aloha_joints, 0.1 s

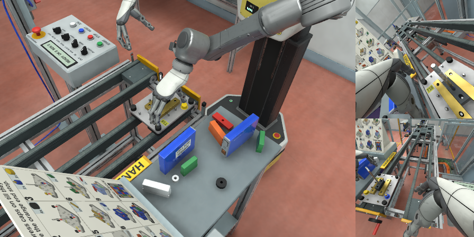R joints 44 65 -22 105 -97 82 -127, 564 -228 173, -25 46 -85, 96 -1 -29, 104, tips 9 -10 133, 25 112 135, 7 113 135, -11 113 131. L joints 113 42 -123 112 60 -53 108, 679 84 110, -2 10 -100, -100 -5 1, 104, tips 8 14 131, 24 -112 135, 7 -117 133, -12 -118 129. Torso joints 701. Base. Camera 1049 573 815, -41 -48 -78, -77 64 0
[1.977, 0.733, -2.142, 1.955, 1.045, -0.929, 1.887, 1.00, 0.008, 0.014, 0.131, 0.024, -0.112, 0.135, 0.007, -0.117, 0.133, -0.012, -0.118, 0.129, 0.765, 1.135, -0.380, 1.830, -1.684, 1.438, -2.218, 1.00, 0.009, -0.010, 0.133, 0.025, 0.112, 0.135, 0.007, 0.113, 0.135, -0.011, 0.113, 0.131, 0.701, 0.000, 0.000, 0.000]

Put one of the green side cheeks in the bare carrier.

[1.932, 0.763, -2.163, 1.950, 0.970, -0.902, 1.907, 1.00, 0.008, 0.014, 0.131, 0.025, -0.117, 0.132, 0.007, -0.117, 0.133, -0.012, -0.118, 0.129, 0.763, 1.135, -0.380, 1.831, -1.685, 1.437, -2.219, 1.00, 0.009, -0.010, 0.133, 0.025, 0.112, 0.135, 0.007, 0.113, 0.135, -0.011, 0.113, 0.131, 0.701, 0.000, 0.000, 0.000]
